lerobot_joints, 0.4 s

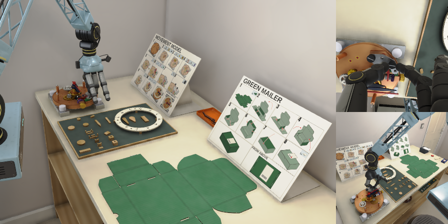R joints -49 34 5 106 -4 39 131, 456 512 87, 1 1 -100, 26 -97 -1, 15, tips 0 -19 175, 30 109 169, 0 19 178, -30 114 166. Torso joints 524. Base. Camera 290 -1028 804, 29 83 -47, 95 -31 5
{"j1.pos": -48.7, "j2.pos": 34.4, "j3.pos": 4.6, "j4.pos": 106.1, "j5.pos": -4.1, "j6.pos": 39.0, "j7.pos": 130.8, "grip.pos": 10, "thumb_x.pos": 0.0, "thumb_y.pos": -19.0, "thumb_z.pos": 175.3, "index_x.pos": 30.3, "index_y.pos": 109.4, "index_z.pos": 169.3, "middle_x.pos": 0.0, "middle_y.pos": 19.0, "middle_z.pos": 178.2, "ring_x.pos": -30.3, "ring_y.pos": 114.2, "ring_z.pos": 165.6, "t1.pos": 523.8, "forward.pos": 0.0, "left.pos": 0.0, "turn_left.pos": 0.0}

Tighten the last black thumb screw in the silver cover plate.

{"j1.pos": -38.6, "j2.pos": 35.4, "j3.pos": 17.6, "j4.pos": 106.3, "j5.pos": -15.4, "j6.pos": 40.0, "j7.pos": 91.4, "grip.pos": 14, "thumb_x.pos": 0.0, "thumb_y.pos": -23.0, "thumb_z.pos": 175.3, "index_x.pos": 30.3, "index_y.pos": 114.3, "index_z.pos": 165.7, "middle_x.pos": 0.0, "middle_y.pos": 22.0, "middle_z.pos": 177.7, "ring_x.pos": -30.3, "ring_y.pos": 114.7, "ring_z.pos": 165.3, "t1.pos": 523.1, "forward.pos": 0.1, "left.pos": 0.2, "turn_left.pos": 0.0}
